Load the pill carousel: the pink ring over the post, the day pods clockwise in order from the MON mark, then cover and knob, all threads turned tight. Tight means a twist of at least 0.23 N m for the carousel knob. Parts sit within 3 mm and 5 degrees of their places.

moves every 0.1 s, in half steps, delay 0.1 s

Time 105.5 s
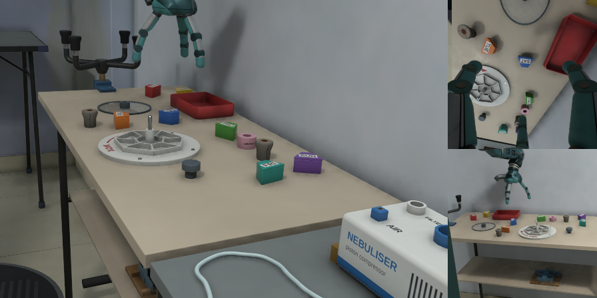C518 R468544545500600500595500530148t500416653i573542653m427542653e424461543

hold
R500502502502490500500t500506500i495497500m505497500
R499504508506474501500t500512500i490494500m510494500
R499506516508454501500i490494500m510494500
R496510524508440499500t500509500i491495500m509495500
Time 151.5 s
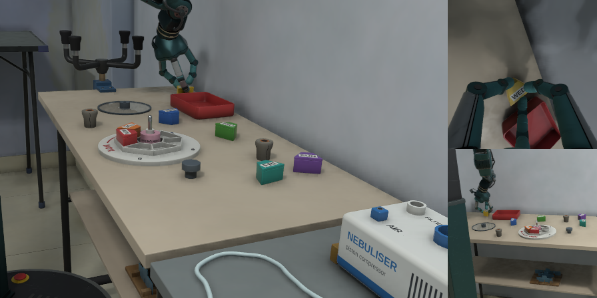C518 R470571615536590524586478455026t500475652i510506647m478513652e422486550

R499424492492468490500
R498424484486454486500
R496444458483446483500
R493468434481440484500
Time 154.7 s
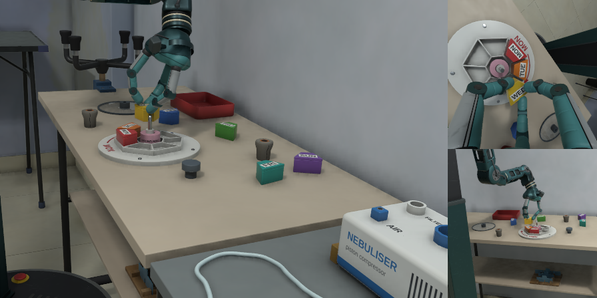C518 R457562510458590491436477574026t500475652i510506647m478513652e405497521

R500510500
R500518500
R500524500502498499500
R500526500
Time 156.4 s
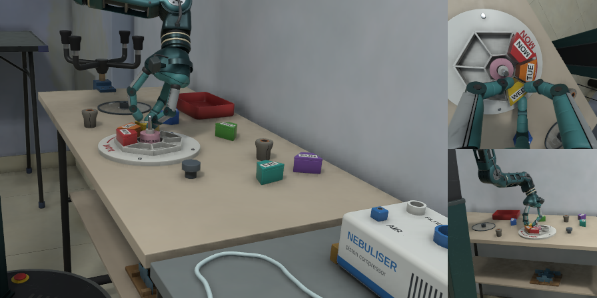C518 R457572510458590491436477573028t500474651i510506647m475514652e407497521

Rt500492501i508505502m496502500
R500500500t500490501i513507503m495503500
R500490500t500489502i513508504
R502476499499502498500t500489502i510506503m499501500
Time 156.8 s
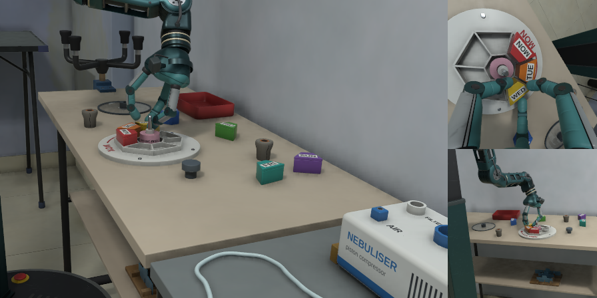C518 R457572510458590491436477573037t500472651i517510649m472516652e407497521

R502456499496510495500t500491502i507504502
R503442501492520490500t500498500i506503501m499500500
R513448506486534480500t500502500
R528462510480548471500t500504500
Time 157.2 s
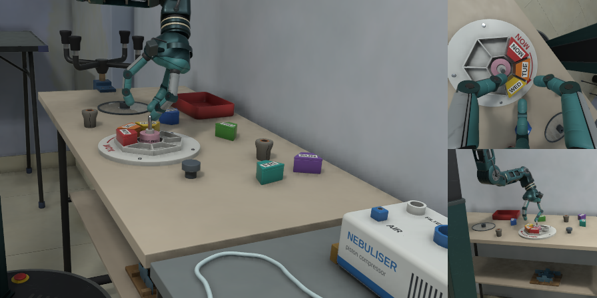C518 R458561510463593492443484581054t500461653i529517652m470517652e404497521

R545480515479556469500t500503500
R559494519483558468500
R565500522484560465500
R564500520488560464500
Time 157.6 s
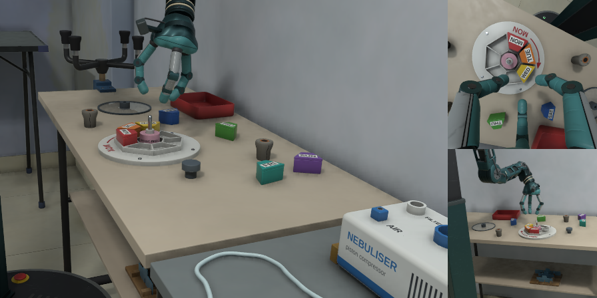C518 R467558513480597490474505596054t500464653i530517652m470518652e409496523

R562500521492560464500
R562498521495562465500
R565498522499562464500
R565500522502560462500
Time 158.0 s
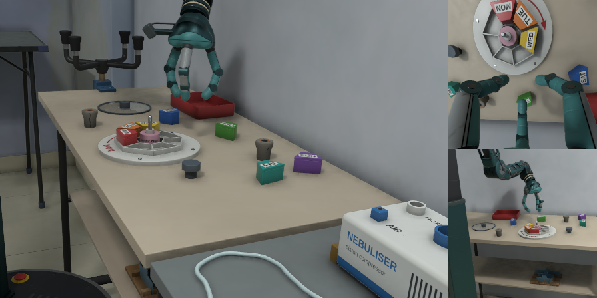C518 R481558518501599487522513597054t500465653i530517652m470518652e421493527

R564502520506560461500
R562502521509560462500
R557504518513560463500
R546510514515558462500
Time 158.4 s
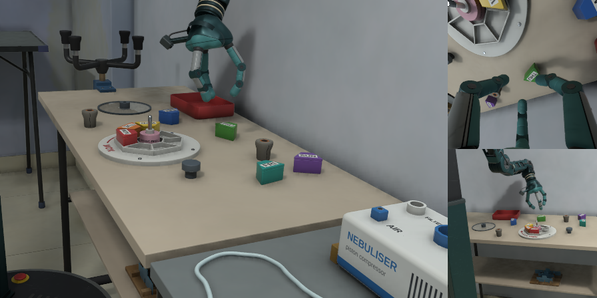C518 R495558522522596485564497577054t500465653i530517652m470518652e431488529

R529524508516552466500
R514532503516544470500
R503528501510528481500
R500516500505512491500
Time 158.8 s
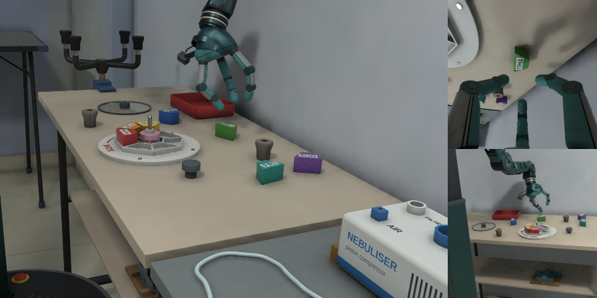C518 R503563524540590483584471546054t500465653i530517652m470518652e433487528

R500508500503504497500
hold
hold
hold
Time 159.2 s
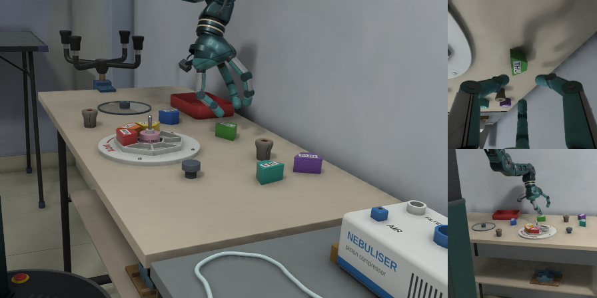C518 R503565524543589483585466540054t500465653i530517652m470518652e432488528

R498506501
R498514501
R500524500
R500532500
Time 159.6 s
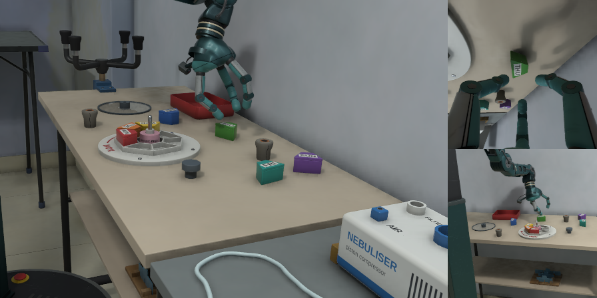C518 R503568524543589483585466540054t500465653i530517652m470518652e433487528

R500534500
R500530500t500503500i499499501m502499501
R500522500t500509500i494496501m507496501
R500514500t500503500i499499500m501499500
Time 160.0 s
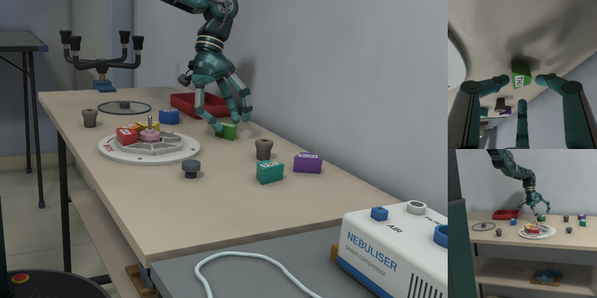C518 R503574524543589483585466540050t500468653i529517653m471517653e437484529

Rt500505499i494496498m506496498
Rt500502500i498499500m503498500
Rt500505500i496498500m504498500
Rt500504500m503498501
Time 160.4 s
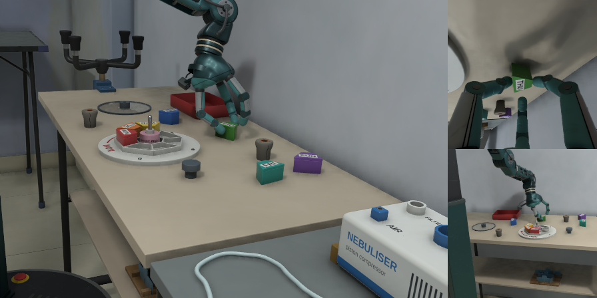C518 R503575524543589483585466540040t500472653i525514652m476514652e438484529

Rt500501500i496498500
Rt500504498i495497498m505497498
Rt500508497i490494496m509495496
Rt500512496i487492494m512493494
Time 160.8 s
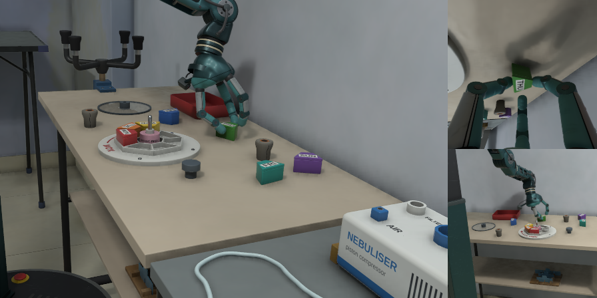C518 R503575524543589483585466540035t500473652i524514652m480512652e438484529

Rt500511496
Rt500512496i486492494m507496497
Rt500511496m503498499
R500490500
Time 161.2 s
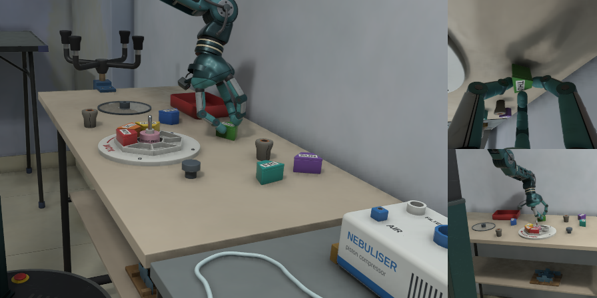C518 R503575524543589483585466540025t500475652i523513652m491505647e438484529

R500478500500502500500t500510496i487493495m499501501
R500462500504508500500t500509496i489493495m498501501
R500450500508514499500t500508497i490494496m497502502
R499446498517530500500
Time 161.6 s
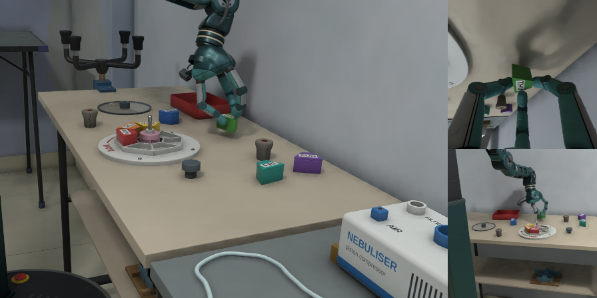C518 R503569524542589483587466536026t500475652i523513652m490506647e435486528

R499450498524546501500
R502454499527556502500
R501458497529560502500
R496464495529560502500
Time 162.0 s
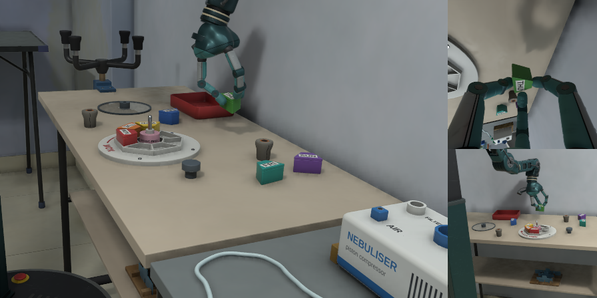C518 R502559524536592485593463497027t500475652i523513652m488507649e433487525

R487472494527562502500
R477482490526562505500
R466492484524562507500
R460498481523562510500
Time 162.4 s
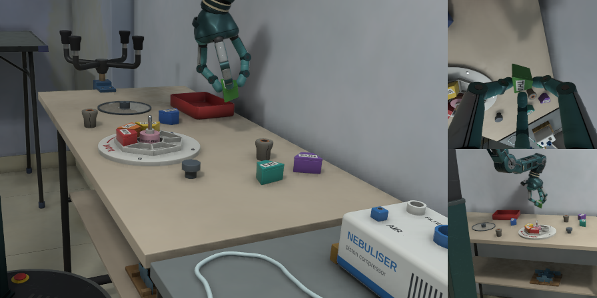C518 R497553522526596490578473444027t500475652i523513652m488507649e430489519

R460500481522562513500
R462500481519562516500
R460500481517562517500
R461500483514562518500
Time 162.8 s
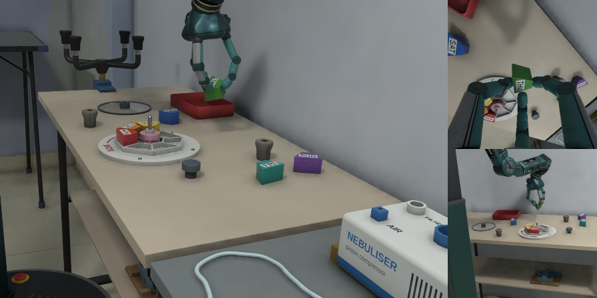C518 R490553519514599495550488414027t500475652i523513652m488507649e426491515

R461502483513562521500
R460500481511562522500
R460500479506562521500
R460500481504562522500
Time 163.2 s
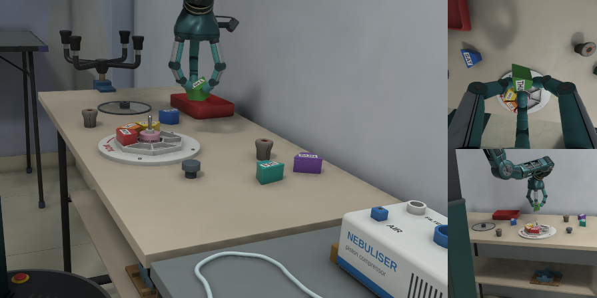C518 R481553515497600501506501400027t500475652i523513652m488507649e420493513

R460502481503562523500
R459502484499562524500
R461502483497562525500
R469508487495560526500
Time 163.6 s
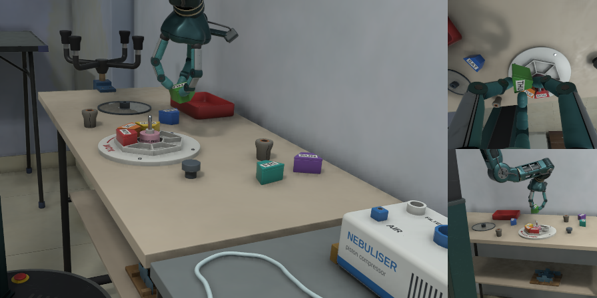C518 R471553512482598507460499408027t500475652i523513652m488507649e413495512

R478514489492560529500
R489522494490560530500
R497530497488558529500
R502532499486550525500
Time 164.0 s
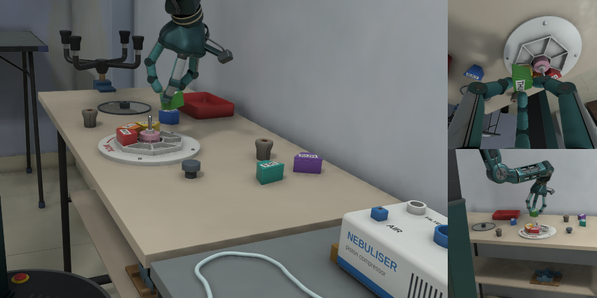C518 R467557510466593514426482435027t500475652i523513652m488507649e411496512

R502530499487542520500
R500522500491526514500
R500514500496512506500
R500506500498504501500
